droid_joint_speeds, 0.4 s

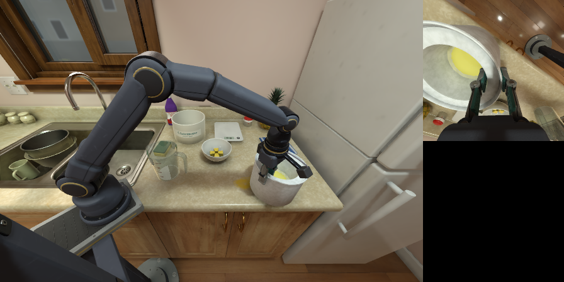R joints 39 39 2 77 0 60 -117, 528 -310 120, 7 -1 -100, -98 17 -7, 26. Camera 172 -399 511, 57 56 -60, 71 -71 0

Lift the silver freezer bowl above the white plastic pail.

[0.02, 0.00, 0.01, 0.10, 0.01, -0.12, -0.02, 0.58]
